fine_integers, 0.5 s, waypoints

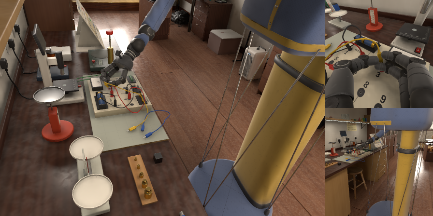R 709 -271 832, 63 59 -51, 63 -77 -11, 0, tips 0 -12 160, 15 14 162, -15 0 157. Base. Camera 733 730 1431, -24 -77 -59, -97 23 9
70947,-27149,83214,-22970,-7393,-12392,0,0,-1160,15979,1517,1441,16226,-1517,-21,15711,0,0,0

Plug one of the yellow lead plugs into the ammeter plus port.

70853,-27188,82578,-22969,-7372,-12413,0,0,309,15078,1517,-935,14553,-1517,-586,15276,-2,2,-1
